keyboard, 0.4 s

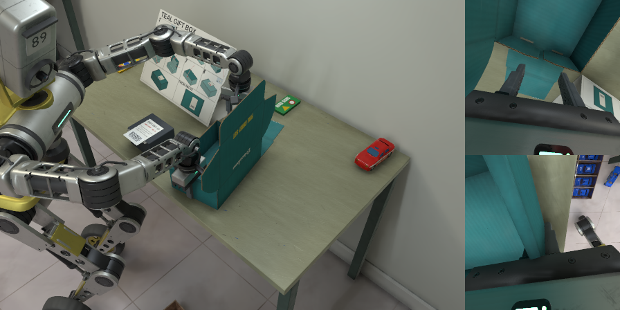R -132 1019 852, 0 100 0, -54 0 -84, 9. L 19 905 1081, 0 100 1, -91 0 41, 60. Base. Camera 1818, 0 71 71, 100 1 0

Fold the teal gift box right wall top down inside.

R> d20 s29 q5 x3 L> d7 r17 w36 q39
